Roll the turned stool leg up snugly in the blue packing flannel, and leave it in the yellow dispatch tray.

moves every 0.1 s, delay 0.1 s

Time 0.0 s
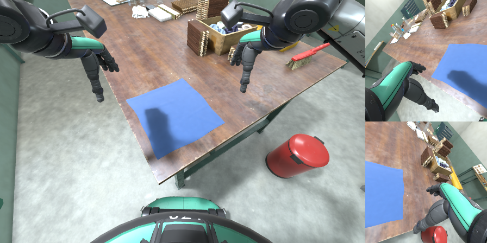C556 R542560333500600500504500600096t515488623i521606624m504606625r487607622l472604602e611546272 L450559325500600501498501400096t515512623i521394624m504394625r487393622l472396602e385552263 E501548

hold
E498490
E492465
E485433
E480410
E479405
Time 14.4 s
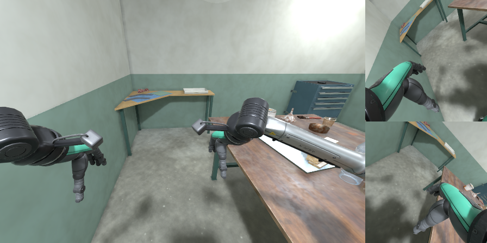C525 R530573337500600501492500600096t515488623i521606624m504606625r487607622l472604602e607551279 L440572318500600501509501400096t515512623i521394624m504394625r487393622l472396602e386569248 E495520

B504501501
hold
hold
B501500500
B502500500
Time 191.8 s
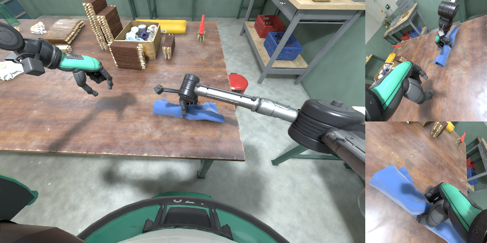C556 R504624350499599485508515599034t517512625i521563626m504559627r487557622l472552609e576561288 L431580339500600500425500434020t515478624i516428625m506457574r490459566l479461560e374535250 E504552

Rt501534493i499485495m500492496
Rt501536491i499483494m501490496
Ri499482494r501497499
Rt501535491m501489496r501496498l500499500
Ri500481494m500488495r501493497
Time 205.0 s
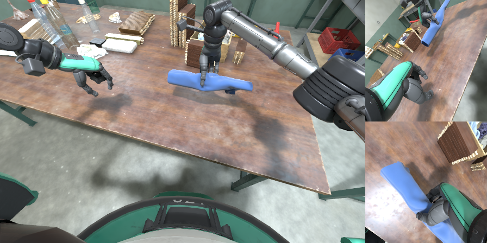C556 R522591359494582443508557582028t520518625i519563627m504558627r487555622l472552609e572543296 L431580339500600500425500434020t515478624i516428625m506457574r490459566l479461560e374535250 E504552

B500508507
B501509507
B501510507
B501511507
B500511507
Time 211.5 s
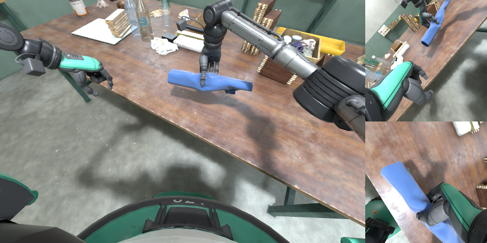C556 R522591359495582443508557582028t520518625i519563627m504558627r487555622l472552609e572543296 L431580339500600500425500434020t515478624i516428625m506457574r490459566l479461560e374535250 E504552

B501506504
B501505503
B500504503
hold
B500501501
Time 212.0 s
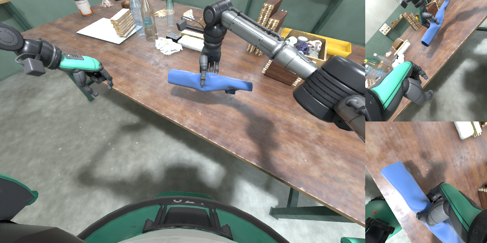C556 R522591359495582443508557582028t520518625i519563627m504558627r487555622l472552609e572543296 L431581339500600500425500434020t515478624i516428625m506457574r490459566l479461560e374535250 E504552

hold
B500502501
B500503502
B500504503
B500505504
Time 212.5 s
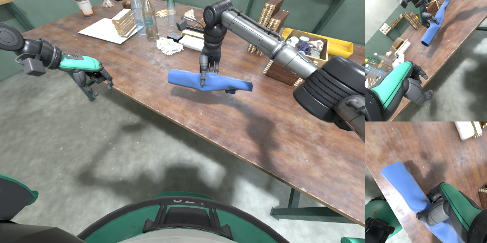C556 R522591359494582443508557582028t520518625i519563627m504558627r487555622l472552609e571543296 L431580339500600500425500434020t515478624i516428625m506457574r490459566l479461560e374535250 E504552

B501506505
B501507505
B500508506
B500509506
B501510507
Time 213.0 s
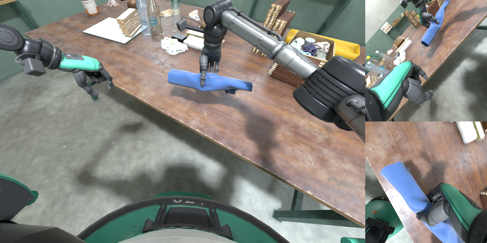C556 R522591359494582443508557582028t520518625i519563627m504558627r487555622l472552609e572543296 L431580339500600500425500434020t515478624i516428625m506457574r490459566l479461560e374535250 E504552

B501511507
B500511508
B500510508
B501510507
B501510507
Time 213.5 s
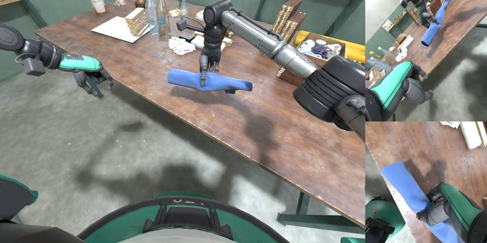C556 R522591359495582443508557582028t520518625i519563627m504558627r487555622l472552609e572543296 L431580339500600500425500434020t515478624i516428625m506457574r490459566l479461560e375535250 E504552

B500510507
B500509507
B501509506
B501508506
B500507505
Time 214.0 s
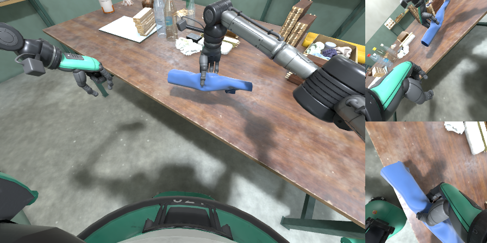C556 R522591359495582443508557582028t520518625i519563627m504558627r487555622l472552609e572543297 L431580339500600500425500434020t515478624i516428625m506457574r490459566l479461560e374535250 E504552

B500505504
B500504503
B500503502
hold
B500501500
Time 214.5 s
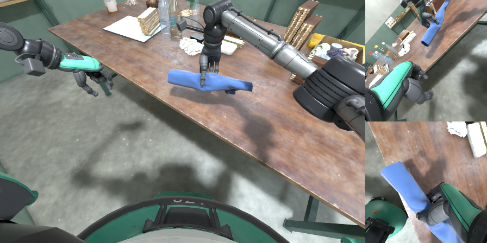C556 R522591359495582443508557582028t520518625i519563627m504558627r487555622l472552609e572543296 L431580339500600500425500434020t515478624i516428625m506457574r490459566l479461560e374535250 E504552

B500501501
B501502502
B501504503
B500505503
B500506504
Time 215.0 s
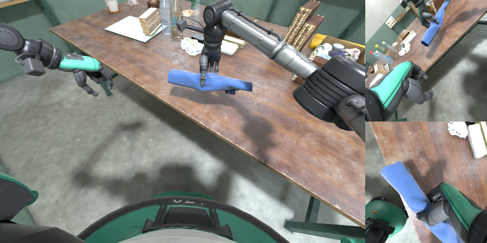C556 R522591359494582443508557582028t520518625i519563627m504558627r487555622l472552609e571543296 L431580339500600500425500434020t515478624i516428625m506457574r490459566l479461560e374535250 E504552

B500507505
B500508506
B501509507
B501510507
B500510507
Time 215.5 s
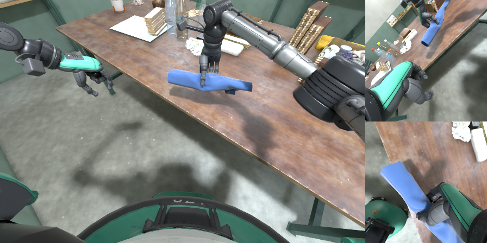C556 R522591359494582443508557582028t520518625i519563627m504558627r487555622l472552609e572543297 L431580339500600500425500434020t515478624i516428625m506457574r490459566l479461560e374535250 E504552

B500510507
B501511508
B501511508
B501510507
B500510507
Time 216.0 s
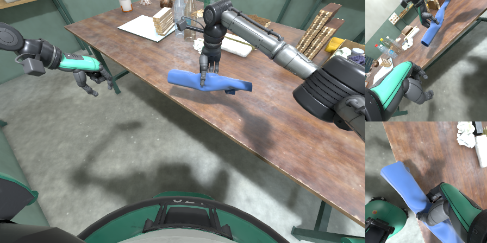C556 R522591359494582443508557582028t520518625i519563627m504558627r487555622l472552609e572543297 L431580339500600500425500434020t515478624i516428625m506457574r490459566l479461560e374535250 E504552

B500510507
B500509506
B501507505
B501506505
B500506504
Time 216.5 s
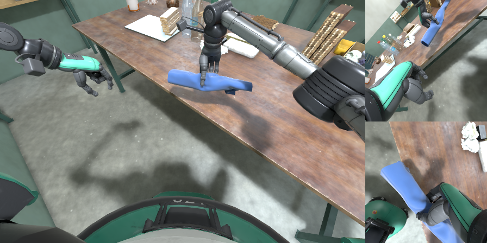C556 R522591359495582443508557582028t520518625i519563627m504558627r487555622l472552609e572543297 L431580339500600500425500434020t515478624i516428625m506457574r490459566l479461560e375535250 E504552

B500505503
B500503502
hold
B500501501
B500502502
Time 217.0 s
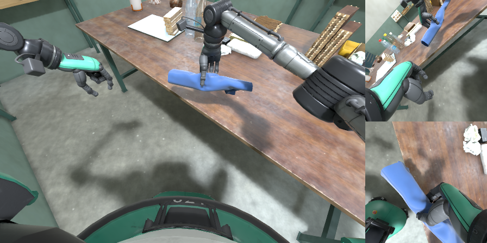C556 R523591359495582443508557582028t520518625i519563627m504558627r487555622l472552609e572543296 L431580339500600500425500434020t515478624i516428625m506457574r490459566l479461560e375535250 E504552

B500504503
B501506504
B501508505
B500509507
B500511508
